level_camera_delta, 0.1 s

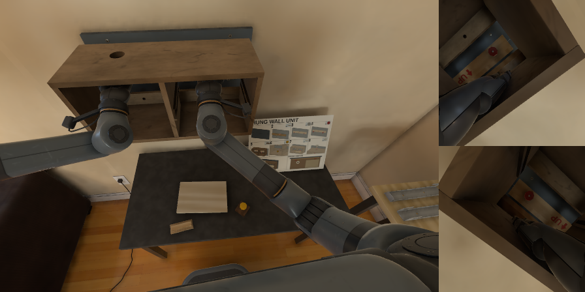R -19 200 493, -4 -89 45, -9 45 89, 28, tips 56 103 74, 33 142 97, 6 153 102, -22 144 98. L -286 200 460, -4 -89 44, 8 -45 -89, 28, tips 55 -103 74, 33 -142 97, 6 -153 102, -22 -144 98. Base. Head -9 52. Camera 869, 0 79 62, 100 0 0

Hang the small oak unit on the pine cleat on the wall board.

R502489513502500500498t503499500i500498502m500497502r500499501 L502489513502500500499t502501500i500502502m500502502r500502499 B500500500
